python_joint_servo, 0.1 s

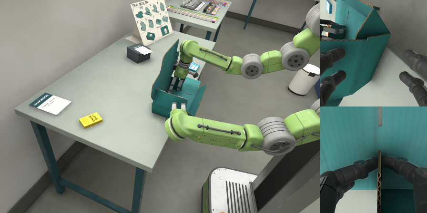R joints 6 11 33 54 34 -115 -46, 577 -272 818, 7 -8 -99, 22 97 -6, 0, tips 18 1 139, 18 15 144, -18 75 148, -18 -38 146. L joints 8 13 26 56 97 -124 -38, 550 61 887, 0 -80 -59, -16 59 -79, 79, tips 18 48 147, 18 -47 147, -18 -49 146, -18 48 147. Torso joints 730. Base. Camera 597 739 1506, 4 -76 -65, -98 -17 13
right.servo_j([0.113, 0.201, 0.579, 0.940, 0.596, -2.013, -0.803])
right.gripper.move(0.000)
right.move_thumb(0.018, 0.001, 0.139)
right.move_index(0.018, 0.015, 0.144)
right.move_middle(-0.018, 0.075, 0.148)
right.move_ring(-0.018, -0.038, 0.146)
left.servo_j([0.135, 0.219, 0.458, 0.984, 1.689, -2.156, -0.670])
left.gripper.move(0.079)
left.move_thumb(0.018, 0.048, 0.147)
left.move_index(0.018, -0.047, 0.147)
left.move_middle(-0.018, -0.049, 0.146)
left.move_ring(-0.018, 0.048, 0.147)
torso.move(0.730)
base.move(0.000, 0.000, 0.000)

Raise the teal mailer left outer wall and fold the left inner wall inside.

right.servo_j([0.076, 0.239, 0.525, 0.889, 0.512, -1.984, -0.782])
right.move_thumb(0.018, 0.010, 0.133)
right.move_index(0.018, 0.000, 0.139)
right.move_middle(-0.018, 0.072, 0.149)
right.move_ring(-0.018, -0.038, 0.147)
left.servo_j([0.132, 0.049, 0.516, 1.139, 1.615, -2.005, -0.560])
left.gripper.move(0.080)
left.move_index(0.018, -0.048, 0.147)
left.move_ring(-0.018, 0.047, 0.147)
torso.move(0.729)
